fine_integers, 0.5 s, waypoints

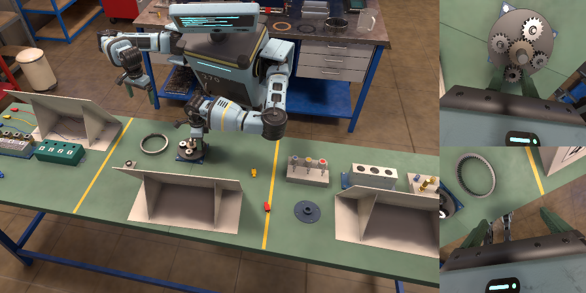R 387 -258 176, 1 0 -100, 0 -100 0, 110. L 429 66 64, 0 1 -100, -90 -44 0, 34. Base. Camera 1221 633 1055, -60 -35 -72, -48 88 -3
38713,-25807,17607,-31383,4,-123,11000,42863,6572,6434,-26633,16600,92,3390,0,0,0

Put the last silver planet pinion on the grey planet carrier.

38708,-25801,17608,-31383,2,-124,11000,42872,6574,5051,-26630,16595,84,14,10,-12,-1
